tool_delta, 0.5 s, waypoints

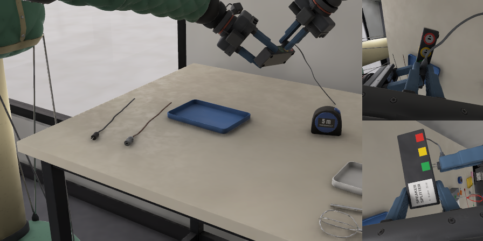R 216 388 1332, 79 60 -13, 55 -78 -29, 50. L 271 357 1345, -55 78 29, 55 60 -58, 13. Camera 547, -1 39 92, 100 2 0

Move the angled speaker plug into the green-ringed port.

R500501500500500500490 L501500518501497500487
